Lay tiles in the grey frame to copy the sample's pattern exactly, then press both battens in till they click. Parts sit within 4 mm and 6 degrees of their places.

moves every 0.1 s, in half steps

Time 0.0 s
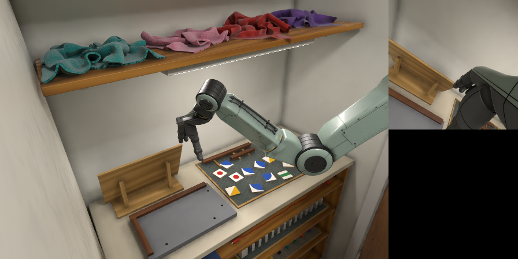C529 R492621437500600500455500589115t519487648i527625649m505626650r484626645e581610400

hold
Rm500498500
Ri497500500m500477498r500488501
Ri495500500m501448482r500451492
Ri493500499m502436455r502430465
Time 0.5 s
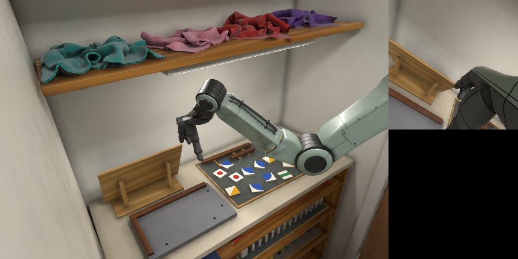C529 R492621437500600500455500589099t519487648i523624649m506585640r483591643e581610400

Rm502454450r503441438
Rm502480465r504473445
Rm501496486
Rm500498492r500500491
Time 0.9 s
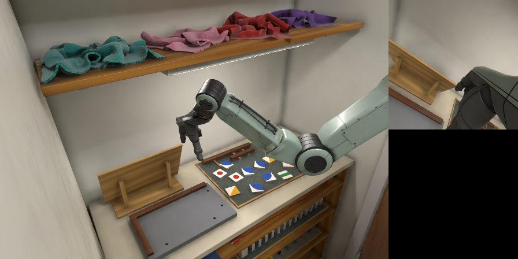C529 R492621437500600500455500589081t520487647i520621650m508553595r487549581e581610400

Ri500501500m500500494
R502500509498502507500t500503501i500497500
R504502520496506517500t500507501i500494500
R508508546487510527500t500510501i500491500
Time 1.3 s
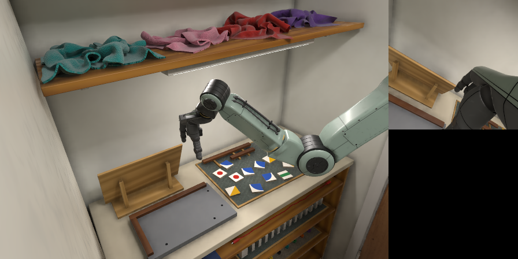C529 R492621439494600499457498590076t520490648i520617650m508553590r487548580e583612401

R508512577475514535500t500511500i500490500
R504514600462516530500t500510500i500490500
R500514611453516519500t500510500i500490498
R496512606450512509500t500510499i500495499
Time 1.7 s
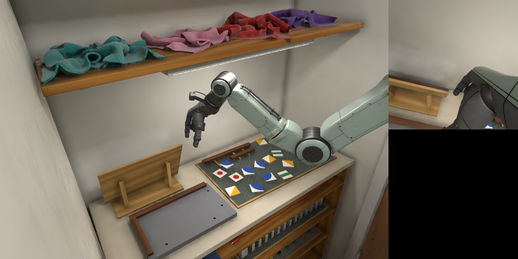C529 R492624461471591471467519593053t520505649i520602649m508553590r487548580e589613416

R494510595448510500500t500510495i500495496
R495506578451508498500t500505499i500494497
R498502562456508495500t500512501i501484495m500500497r500500497
R497504552461508494500t500499502i500501499m500499500r499500500
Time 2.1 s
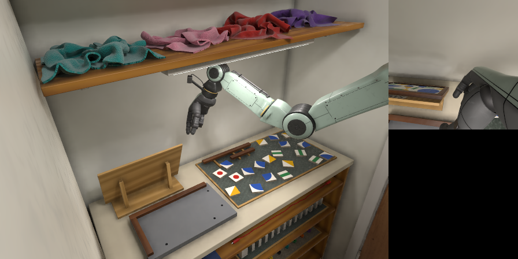C529 R491625475470576442473552581036t520517648i521590645m508553588r487548578e586600435

R497502542465506493500t500501498i499502500m500500501r500500501
R497502534469506495500t500506500i500497499m500500499r500500499
R498502528472506495500t500496500i500503500m500500501r500500501
R499504527472508495500t500498499i500503500
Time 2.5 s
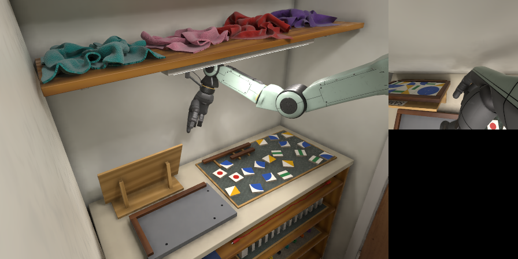C529 R491625482470560426479572567038t520516648i520594645m508552589r486548579e583587447

R498502523475508495500t500503500i500498500m500500499r500500499
R502500517479506497500t500512499i501489498m500500496r500500496
R501498507489504499500t501510500i501490499
Rt500505500i500496500m500500496r500500496
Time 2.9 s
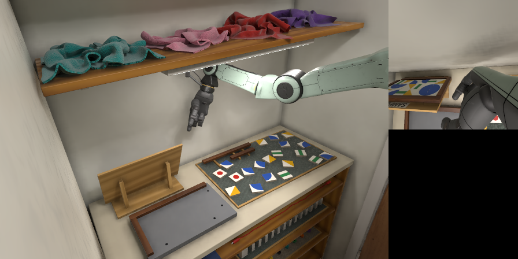C529 R491625485468550420483580557026t520524647i521587644m508552586r486548576e581576453

Rt500489498i499512502m500500503r500500504
R500500500t498489497i499513501
Rt500490497m500500504r500500504
R507504502503496500500t501496499
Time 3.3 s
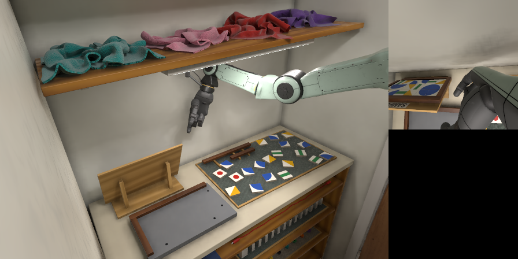C529 R491625485468551420483580558042t520514644i520598645m508552589r486548580e581576453

R527516503510486499500t503498500
R551532507520472499500t501500500
R577550510530458501500t497501500
R595560513535450501500t498500500
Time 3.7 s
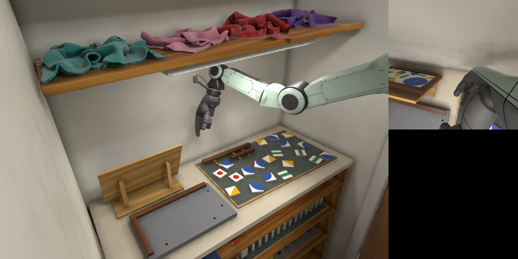C529 R505634486487565425467568565043t520514644i520599645m508552589r486548580e586586451

R603564512537448503500t499500500
R603564512538448507500
R606566509539448509500
R604566508538450510500
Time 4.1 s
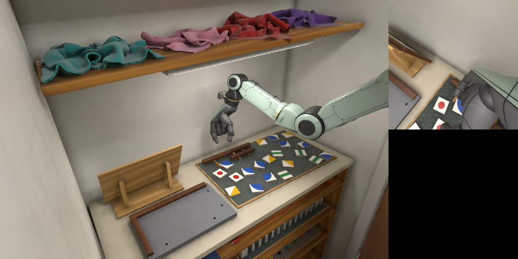C529 R529649490509585448439546564043t520514644i520599645m508552589r486548580e600607442

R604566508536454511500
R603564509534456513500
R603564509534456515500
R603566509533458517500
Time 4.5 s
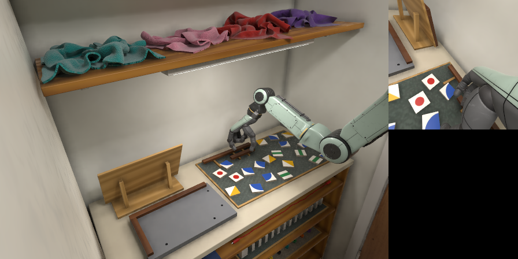C529 R552664492512597478415521549043t520514644i520599645m508552589r486548580e620624429

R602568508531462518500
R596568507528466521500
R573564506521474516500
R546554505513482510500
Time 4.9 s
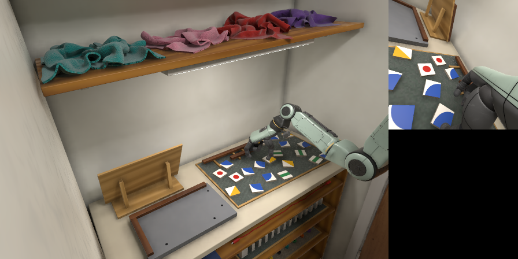C529 R570678494501600499405502530043t520514644i520599645m508552589r486548580e636632415

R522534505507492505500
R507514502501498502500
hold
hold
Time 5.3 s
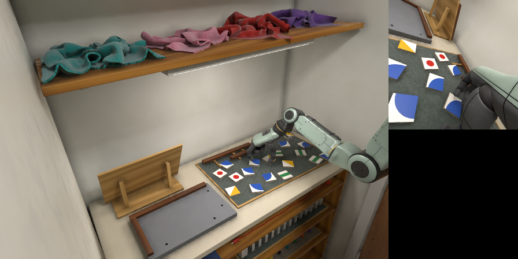C529 R572682495500600500404500528043t520514644i520599645m508552589r486548580e638633413

R524484503500506500500
R552472508500512500500
R588478514500520500500
R618488518499528498500
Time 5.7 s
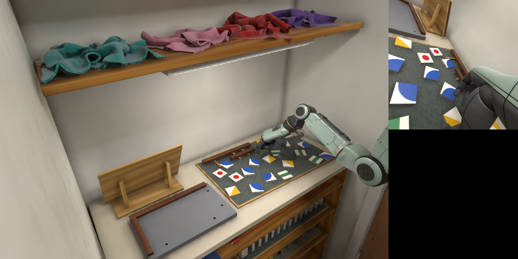C529 R587677497499600500408499539043t520514644i520599645m508552589r486548580e642634410

R630494520499530498500
R632498521500530497500
R630502520500532497500
R630502520499532498500
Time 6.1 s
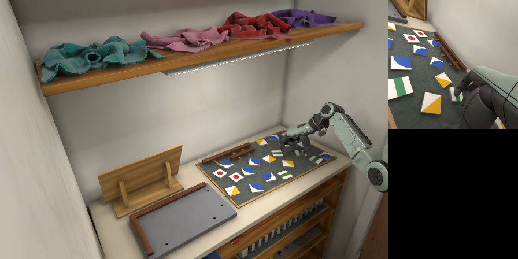C529 R616677501499600500420499560043t520514644i520599645m508552589r486548580e648636403

R633500520499530498500
R633502520500530497500
R632506521500530497500
R623510521500530497500
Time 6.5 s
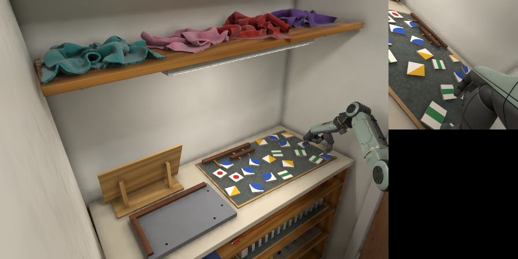C529 R645677504499600500436499576043t520514644i520599645m508552589r486548580e651636401

R595520516500524497500
R563526509500514497500
R530518504500506497500
R507506502
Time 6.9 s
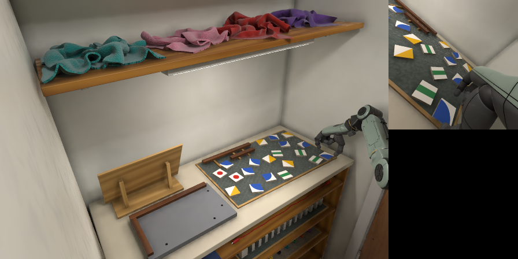C529 R657681506500600500443499582043t520514644i520599645m508552589r486548580e653636402

hold
hold
hold
R500504500
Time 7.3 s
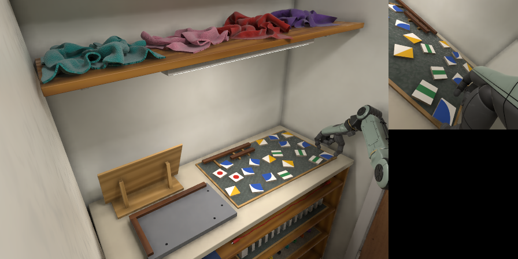C529 R657681506500600501443500582043t520514644i520599645m508552589r486548580e653636402

R499508498499502498500
R499512498
R499512498500500500500
R500510500
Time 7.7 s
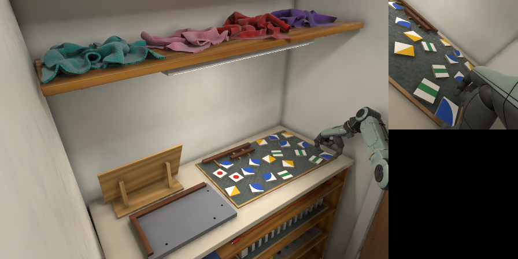C529 R657684506501600500444500583043t520514644i520599645m508552589r486548580e653636402

R500510500
R500510500
R500512500
R500512500
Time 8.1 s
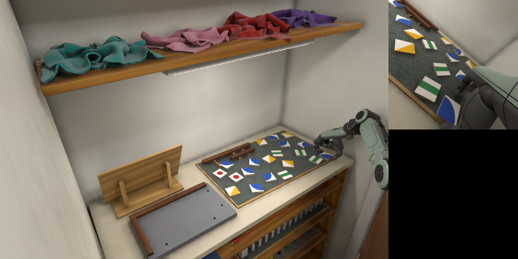C529 R657686506501600500444500583043t520514644i520599645m508552589r486548580e653636402

R500510500
R500510500
R499510498
R500500500
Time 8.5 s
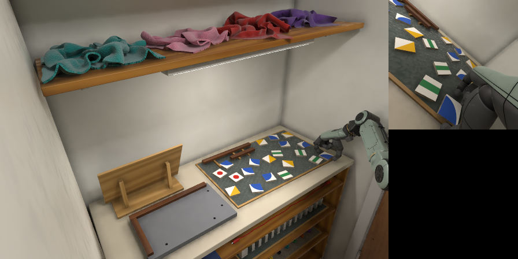C529 R657688506500600501444500583043t520514644i519599645m508552589r486548580e653636401

hold
R500500500
hold
hold
hold
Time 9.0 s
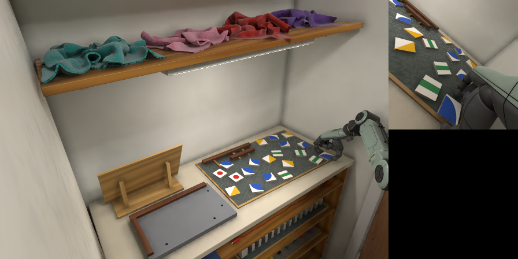C529 R657688506501600500444500583043t520514644i520599645m508552589r486548580e653636401

R499506498t500500499i500499499
R500512497t501504492i501495493
R500516497t502508487i502492488
R502518499t502510487i503489488
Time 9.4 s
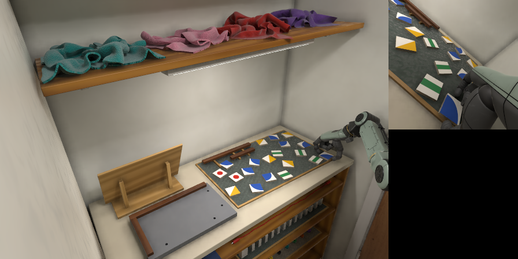C529 R657689505500600500444500583035t521519637i521594638m508552589r486548580e653636401

R500514500t501510492i502490493
R500512500t501510496i501491497
R500512500t499499503i499500501r500500499
R500514500t500501503i500498501m500500497r500500497
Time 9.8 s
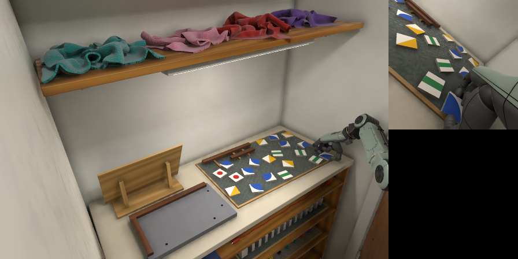C529 R657691506500600500444500583027t522524630i522588631m508552589r486548580e653636401

R500516500t500504502i500496500m500500496r500500496
hold
Rt500507496i501493497m500500496r500500497
Rm500500496r500500497
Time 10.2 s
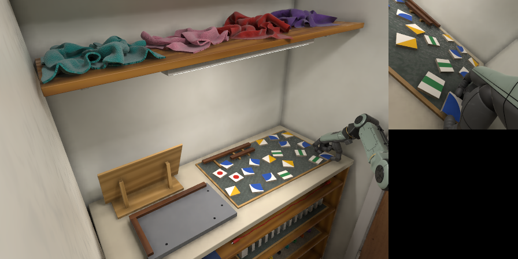C529 R657691506501600500444500583027t522524630i522588631m508552585r486548575e653636401

R500510500
R500500497m500500496r500501497
R500488497
R500476500t501506499m500500496r500501497
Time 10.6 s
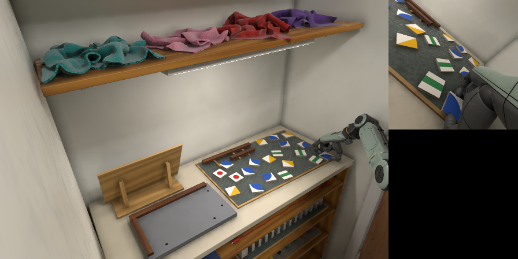C529 R657691505501600500444500583026t522525629i522588630m508552580r486549572e653636401

R500468500
R500468500m500501497r500501497
R500482500
hold
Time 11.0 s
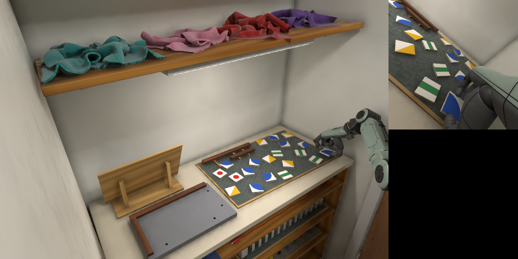C529 R657685505501600500444500583027t522525629i522588630m508553576r486550568e653636401

Rm500501499r500502499
hold
R499494498
R492474497500498500500
